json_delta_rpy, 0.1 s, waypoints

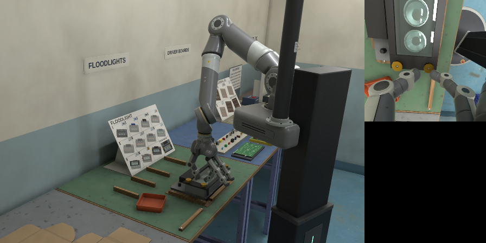R 290 181 127, 0 -1 -100, -91 -42 0, 18, tips 0 -22 176, 30 124 158, 0 19 178, -30 125 157. Base. Camera -789 1114 830, 76 -57 -31, -59 -81 4

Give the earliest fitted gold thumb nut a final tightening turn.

{"arm": {"position": {"x": 14.7, "y": 6.6, "z": 2.0}, "rotation": {"roll": 0.3, "pitch": 0.4, "yaw": 37.5}, "grip": 0.11, "thumb": {"thumb_x": 0.0, "thumb_y": 0.1, "thumb_z": 0.1}, "index": {"index_x": 0.0, "index_y": 1.4, "index_z": -0.6}, "ring": {"ring_x": 0.0, "ring_y": -0.7, "ring_z": 1.0}}, "base": {"forward": -0.1, "left": 0.0, "turn_left": 0.0}}
